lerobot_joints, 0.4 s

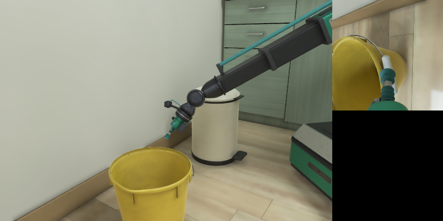R joints 8 62 174 166 21 -24 -167, 887 -93 289, 64 5 -77, -45 -78 -43, 40. Torso joints 327. Camera 996 875 729, -11 -94 -32, -99 13 -4
{"j1.pos": 8.2, "j2.pos": 61.6, "j3.pos": 174.1, "j4.pos": 166.0, "j5.pos": 20.8, "j6.pos": -23.9, "j7.pos": -167.0, "grip.pos": 100, "t1.pos": 327.1}

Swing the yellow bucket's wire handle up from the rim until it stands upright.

{"j1.pos": 8.3, "j2.pos": 61.2, "j3.pos": 176.0, "j4.pos": 168.0, "j5.pos": 21.0, "j6.pos": -23.6, "j7.pos": -167.4, "grip.pos": 100, "t1.pos": 327.0}
